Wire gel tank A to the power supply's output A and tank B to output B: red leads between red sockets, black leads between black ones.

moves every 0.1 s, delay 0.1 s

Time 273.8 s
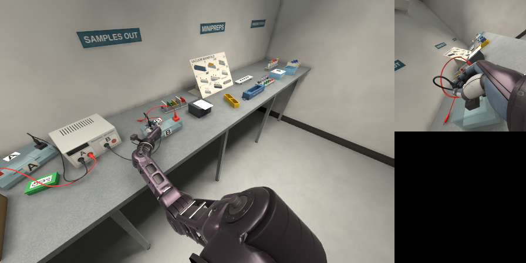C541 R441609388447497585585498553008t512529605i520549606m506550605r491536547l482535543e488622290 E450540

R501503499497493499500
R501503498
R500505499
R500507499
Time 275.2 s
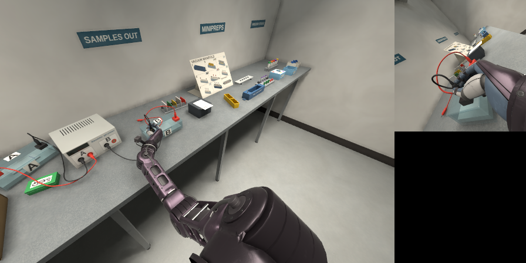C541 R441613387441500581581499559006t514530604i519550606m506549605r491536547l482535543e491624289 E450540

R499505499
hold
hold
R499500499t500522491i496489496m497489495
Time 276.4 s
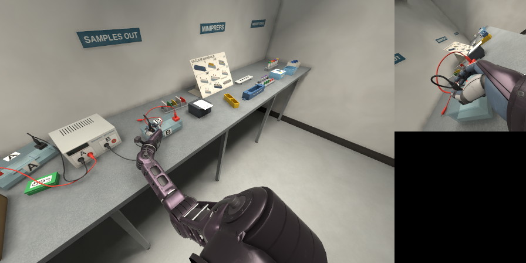C541 R441613387441500581581499559019t514524604i521556605m508556605r491535548l482535544e491624289 E450540

Ri499499500r500499503l500500503
Rr500499502
Rr500500502
hold
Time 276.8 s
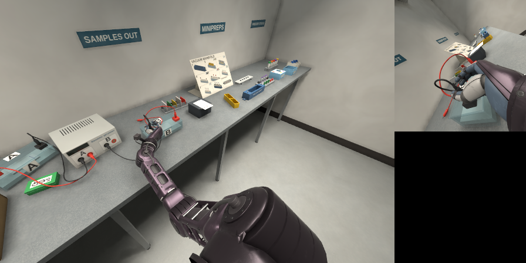C541 R441610388441500581581499559021t513523605i520556606m506557605r491533554l482534549e490623289 E450540

Rl501500501
Rr500500501
R499499500
Rl500499501
R498499501t500505500i500494500m500495500
R499500500
Rt500505500i500494500m500495500
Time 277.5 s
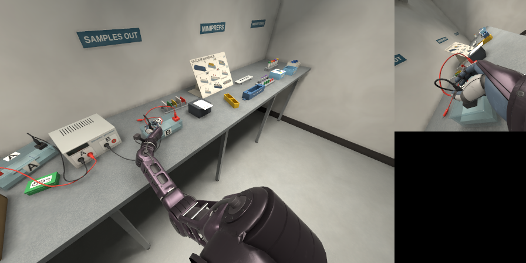C541 R441610388441500581581499559019t513524605i520554606m506555605r492533556l482533550e490623290 E450540

Rt499505500i500494500m500495500
Rt499500500i500494500m500495500
Ri500493500m500497500
R500499499t500508498i499497499m500498499l500500499
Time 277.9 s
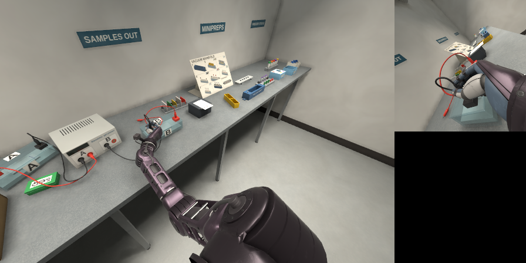C541 R440610388441500581581499559008t513527605i520547606m506550606r492533556l482533550e490623290 E450540

Rt502520493i498495497m499494497r500500498l500500498
Rt503529488i497488494m499488494l501500498
Rt503528487m499487493r500500497l501500498
Rt502523490i497489495m499489495l501501498
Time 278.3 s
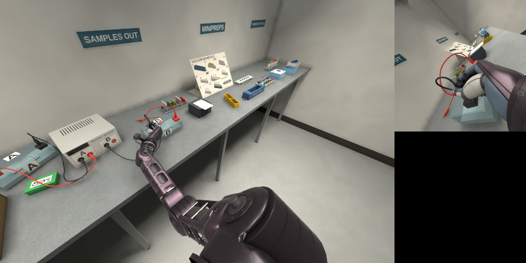C541 R440610388441500581581499559004t514530604i520545605m505548605r492533554l482533549e490623290 E450540

Rt501519492i497492496m499492496r500500498l501500498
Ri497491496r500500498l500500498
Rr500500498l500500498
R500500499r500500498l500500498
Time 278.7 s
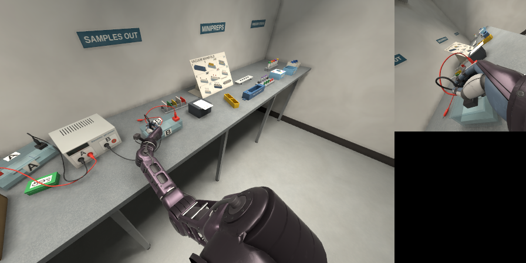C541 R440610388441500581581499559003t514530604i520544605m506548605r492533551l482533546e490623290 E450540

R500502499
R500503499r500501498l500501498
R500504499t501520492m499491496
R500505499t501523490i497489495m499489495
R500506499t501525488i497488494m498488494r500501499l500501499
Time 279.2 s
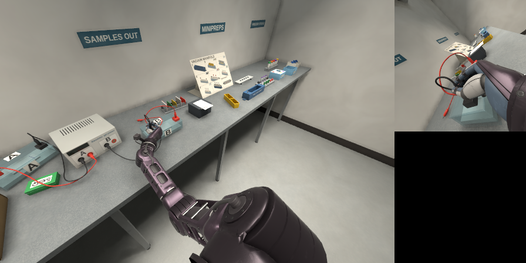C541 R440610389441500581581499559003t515530604i520545605m506548605r492534548l482534544e490623290 E450540

R500507499t501526488i496487495
R500508499499500500500
R500508499i497487494r500501499
R500509499
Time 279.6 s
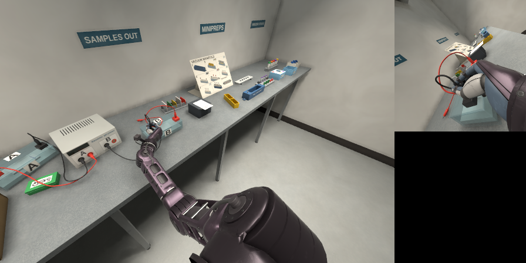C541 R440611389441499581581499559002t517532604i518545606m503548605r492535548l482535543e490623291 E450540

R500509499
hold
R501506498
hold
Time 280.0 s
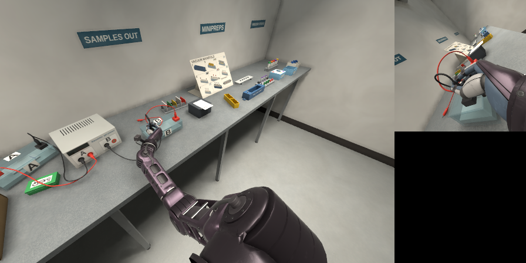C541 R440612389441500581581499559001t520532604i523544605m503548605r492535547l482535543e490623291 E450540

hold
hold
R502506497
R502506496
R502507496
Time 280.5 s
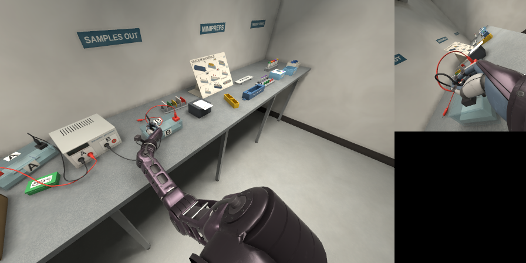C541 R440612389441500581581499559001t520532604i523544605m503548605r492535547l482535543e490623291 E450540

R502508497
hold
R502508497
hold
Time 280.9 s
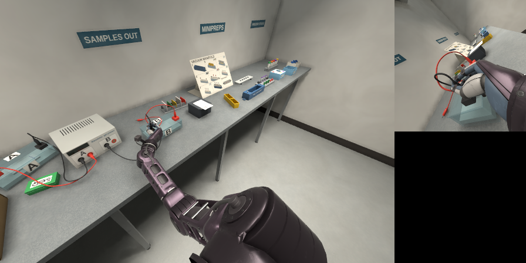C541 R441612389441499581581499559001t520533604i524545605m503549606r492535547l482535543e490623291 E450540

R501509496
hold
R499509495
R499509496
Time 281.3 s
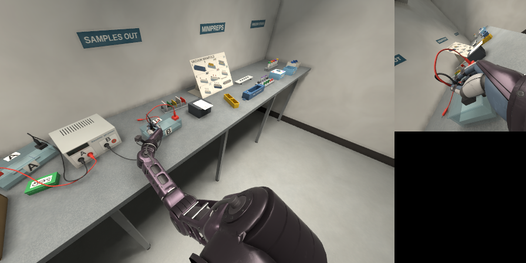C541 R441612389441499581581499559002t520533604i524545605m503549606r492535547l482535543e491623291 E450540

R499508497
R500508497
hold
hold
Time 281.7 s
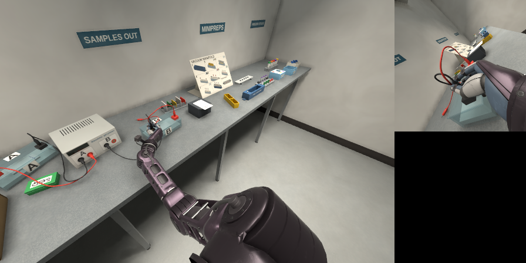C541 R440612389441499581581499559002t521533604i524546605m503550606r492535547l482535543e490623291 E450540

hold
hold
hold
hold
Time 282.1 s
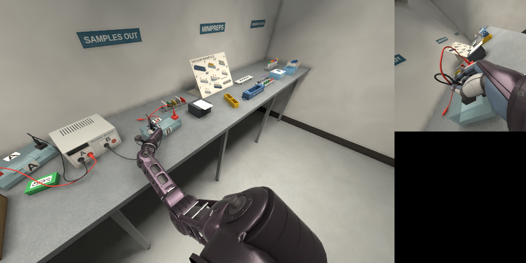C541 R441612389441499581581499559002t521533604i524546605m503550606r492535547l482535543e490623291 E450540

R500508495
hold
hold
hold
